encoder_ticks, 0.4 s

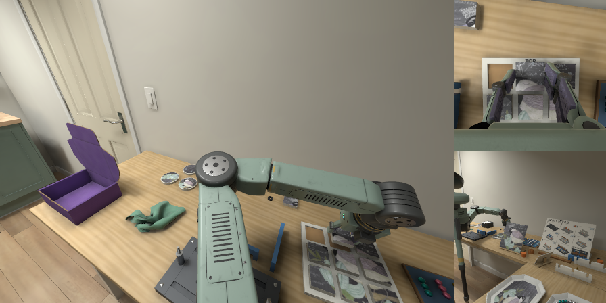R joints -42 106 84 122 98 87 -89, 703 -126 58, 42 6 -91, 14 -99 -1, 55. Torso joints 619. Base. Camera 237 42 527, 78 41 -47, 46 -89 0
1567,3251,2999,3435,3166,3035,1032,55,619,0,0,2048

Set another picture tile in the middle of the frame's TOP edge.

1569,3241,3020,3448,3194,3023,1015,46,619,0,0,2048
